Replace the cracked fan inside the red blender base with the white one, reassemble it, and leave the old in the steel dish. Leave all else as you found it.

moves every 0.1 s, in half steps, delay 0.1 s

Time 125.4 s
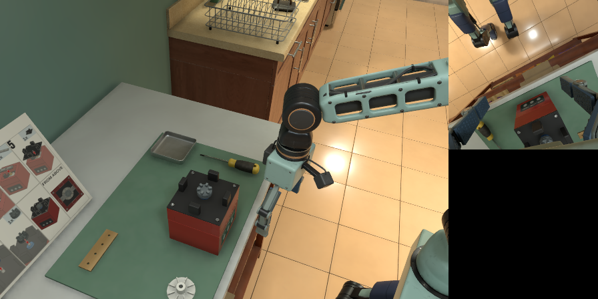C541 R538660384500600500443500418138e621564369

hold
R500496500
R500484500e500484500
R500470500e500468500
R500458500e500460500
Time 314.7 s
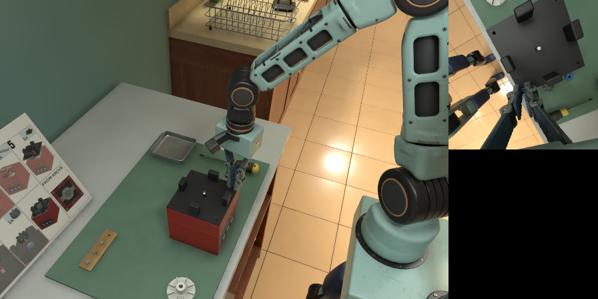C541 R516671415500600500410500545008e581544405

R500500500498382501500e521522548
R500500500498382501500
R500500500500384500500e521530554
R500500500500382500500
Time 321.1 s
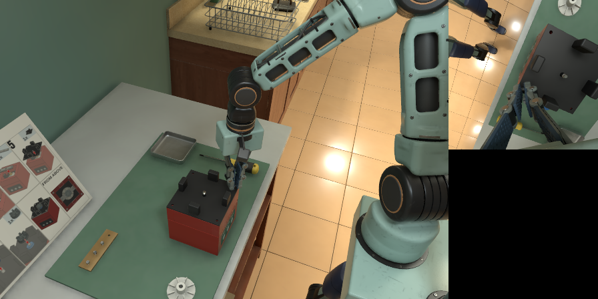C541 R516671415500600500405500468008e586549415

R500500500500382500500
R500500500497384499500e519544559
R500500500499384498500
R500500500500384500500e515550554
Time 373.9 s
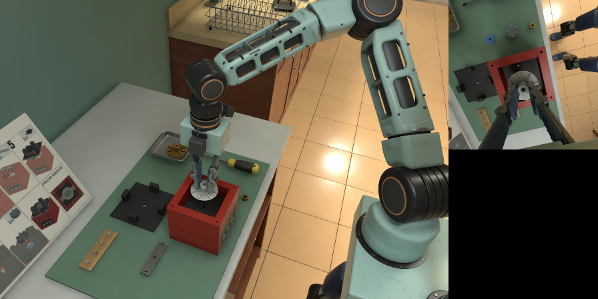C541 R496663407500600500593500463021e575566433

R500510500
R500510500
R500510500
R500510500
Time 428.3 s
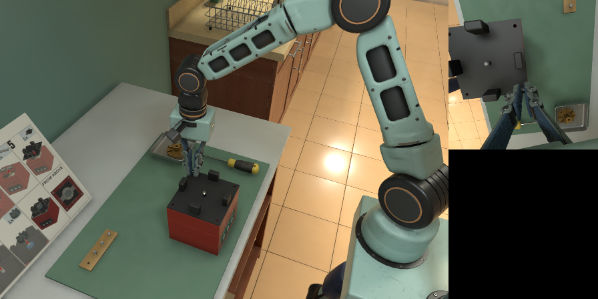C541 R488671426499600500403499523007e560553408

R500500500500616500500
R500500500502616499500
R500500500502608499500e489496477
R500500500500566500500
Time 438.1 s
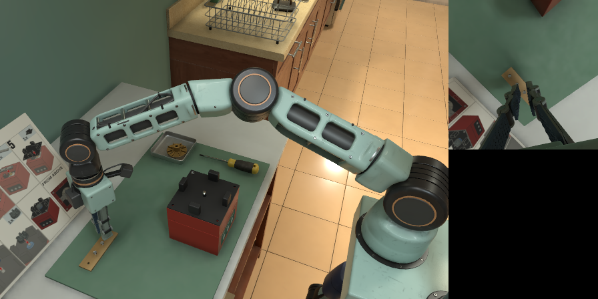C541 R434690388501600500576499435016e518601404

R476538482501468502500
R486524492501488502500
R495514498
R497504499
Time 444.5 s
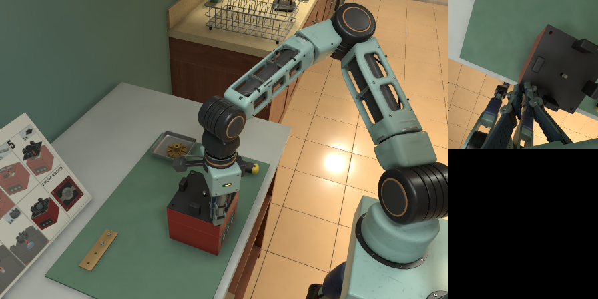C541 R504671388500600500468500595008e570581442

R500500500500548500500
R500500500500598500500
R500500500500614500500e510452470
R500500500500616500500
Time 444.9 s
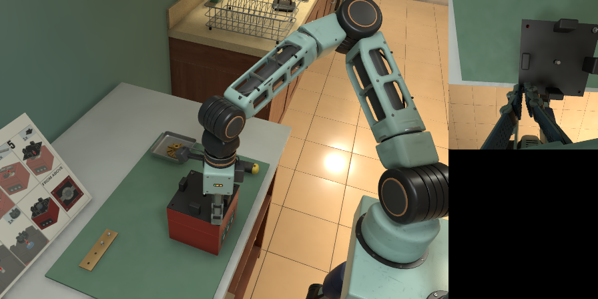C541 R504671388500600500505500600008e570576439

R500500500500616500500
R500500500502616499500e505450457
R500500500502618499500
R500502500500616500500
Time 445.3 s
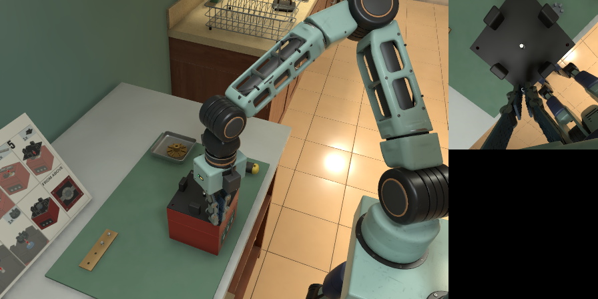C541 R505671388500600500586500551008e572565431

R499502498500618500500e500454446
R499502498502618499500
R499502498499616498500
R500502500500616500500e497466448
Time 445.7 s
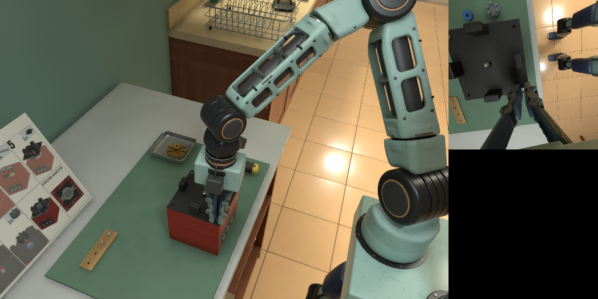C541 R505671388500600500593500464008e572555419

R500502500500616500500
R499502498500616500500
R499502498500618500500
R500500500500616500500e495482455
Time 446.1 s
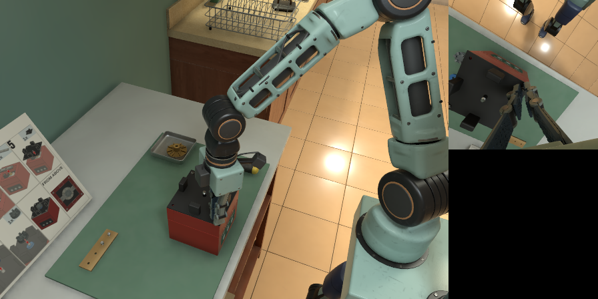C541 R505671388500600500531500405008e572548407

R500500500499616498500
R500500500499618498500
R500500500500616500500
R500500500502616499500
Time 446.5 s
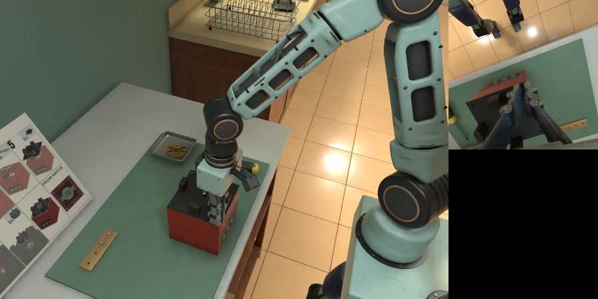C541 R505671388500600499455500411008e571544397

R500500500502616499500e496494474
R500500500500616500500
R500500500500618500500
R500500500500616500500
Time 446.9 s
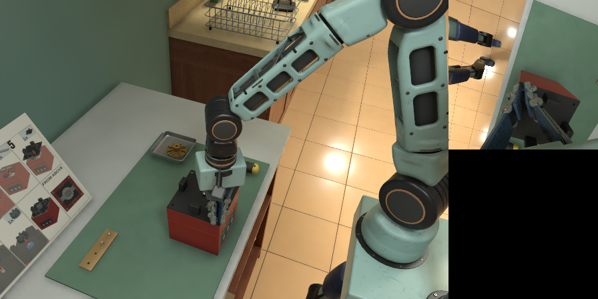C541 R505671388500600500401500490008e570542390

R500498500500616500500
R500498500500616500500
R500498500500616500500e499498486
R500498500500610500500
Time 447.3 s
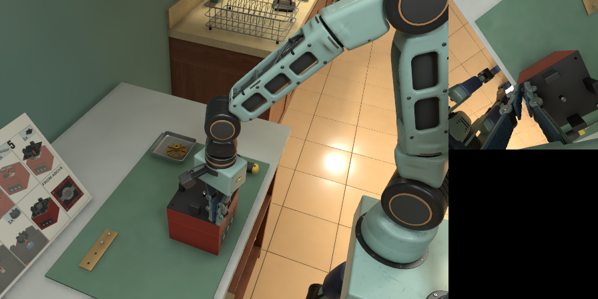C541 R505671388500600500429500570007e569541385

R500498500500566500500
R500498500500524500500
hold
hold
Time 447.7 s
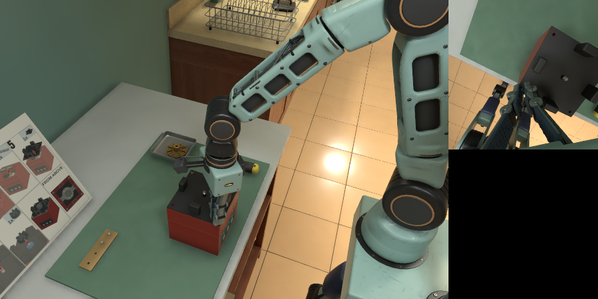C541 R505671388500600500463500593007e569541383

R500500500502450499510
R500500500502400499508
R500502500500386500500
R500502500500384500500e504504526
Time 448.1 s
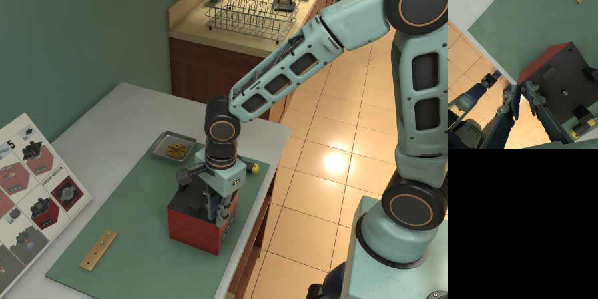C541 R505671388500600500432500573016e569541384

R501500502500382500500
R501500502500384500500
R500500500500384500500
R499500498500382500500
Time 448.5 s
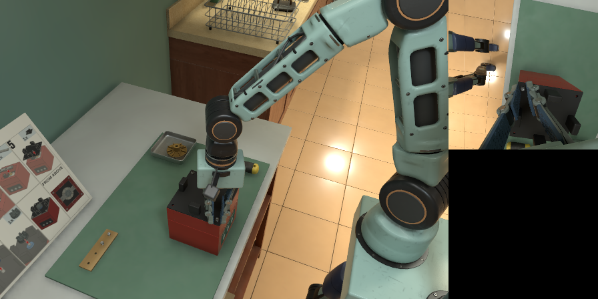C541 R505671388500600500401500483016e570542389

R500500500500384500500e502508533
R500500500500382500500
R500500500500382500500
R500502500500384500500e503516540
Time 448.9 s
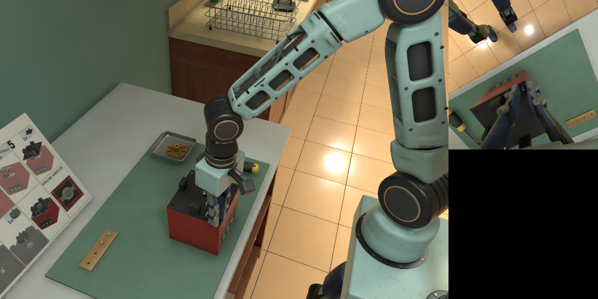C541 R505671388500600500452500412016e571543396

R500500500500384500500
R500500500500384500500e504520548
R500500500500382500500
R500500500500384500500
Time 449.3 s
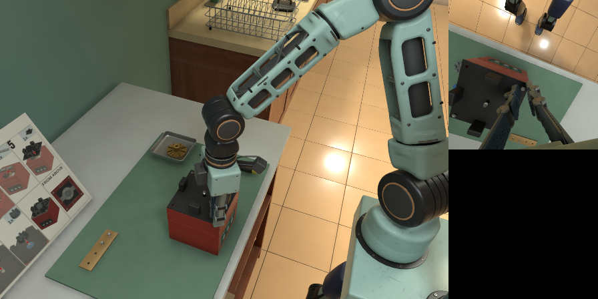C541 R505671388500600500527500404016e572547405

R500500500500384500500e503532557
R500500500500384500500
R500500500500382500500
R500502500501382502500e499542558
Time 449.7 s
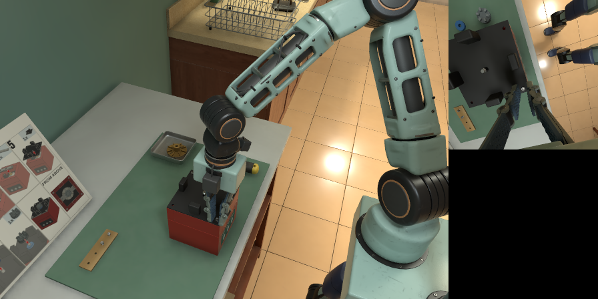C541 R505671388500600500592500460016e572553417

R500502500501384502500
R500500500500384500500
R499500498500384500500e495552549
R500500500500384500500
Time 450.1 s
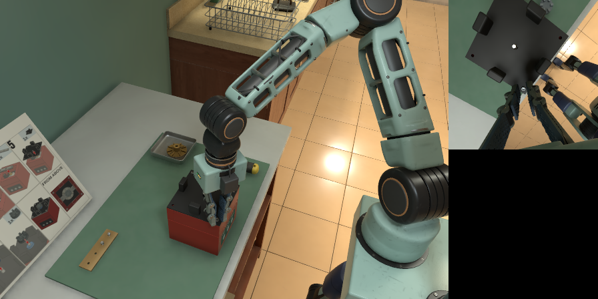C541 R505671388500600500589500547016e572563429

R501502502500384500500
R500502500500384500500e491554538
R500500500500384500500
R500500500501400502484
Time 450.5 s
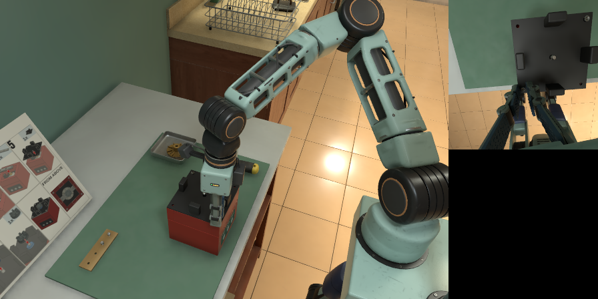C541 R504671388500600500509500600016e571575439

R500500500501482502500e500508504
R501500497500570500500
R500500500501610497500
R500500500499618498500e503450464
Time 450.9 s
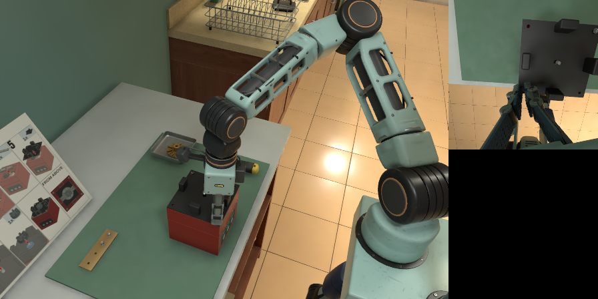C541 R505671388500600500515500599008e571577440

R500500500500618500500
R500500500500618500500
R499500498502618499500e503450452
R499500498502616499500
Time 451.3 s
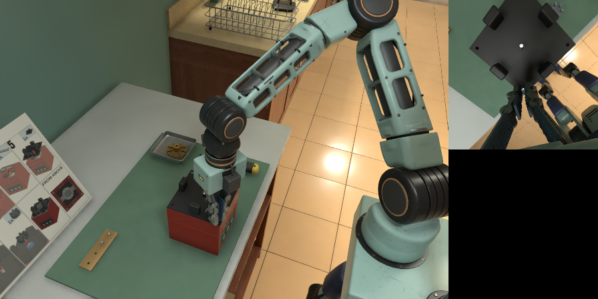C541 R505671388500600500587500550007e572565431

R499500498500616500500
R499500498500618500500
R499500498500618500500e499462447
R499500498500616500500
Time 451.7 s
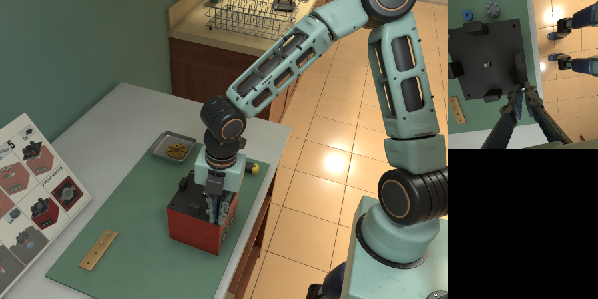C541 R505671388500600500593500465007e572555419

R499500498500616500500
R499500498500616500500
R499500498500616500500e496478452
R500500500500618500500
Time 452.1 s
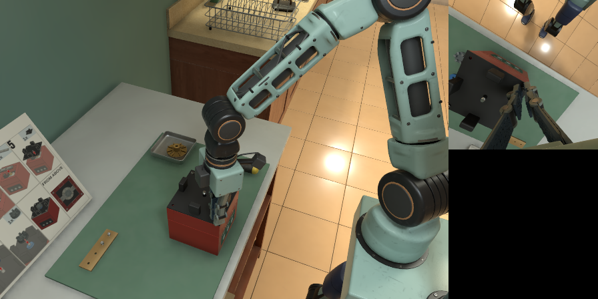C541 R505671388500600500532500405007e572548407

R498500501500618500500
R498500501500616500500
R498500501500616500500
R498500501500616500500e495492472
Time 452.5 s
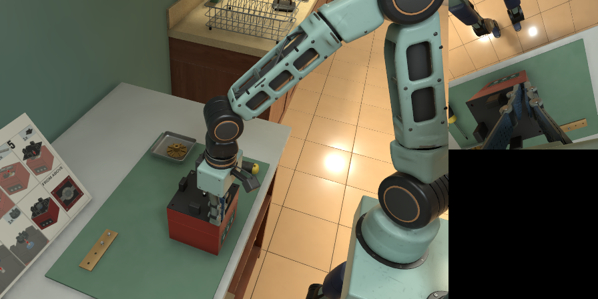C541 R505671388500600500446500416007e571544397

R498500501500616500500
R498500501500618500500
R500500500500618500500
R500500500500616500500
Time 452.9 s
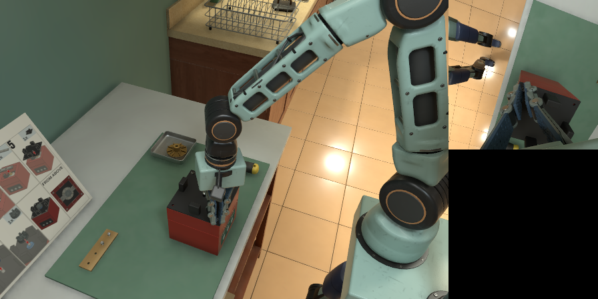C541 R505671388500600500401500490007e570542390

R500500500500616500500e497498482
R500500500500616500500
R500500500500618500500
R500500500500610500500
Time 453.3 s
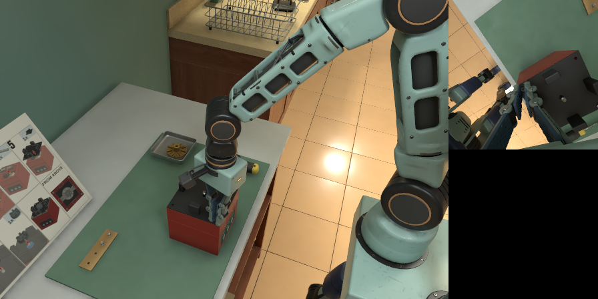C541 R505671388500600500429500570007e569541386

R500500500500568500500
hold
hold
R500500500499500498500
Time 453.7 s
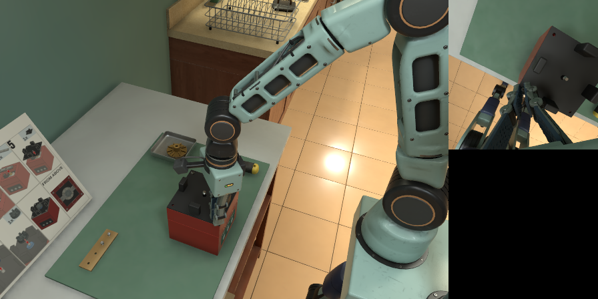C541 R505671388499600500463500593007e569541383

hold
R500500500500500500500
hold
R500500500500492500510
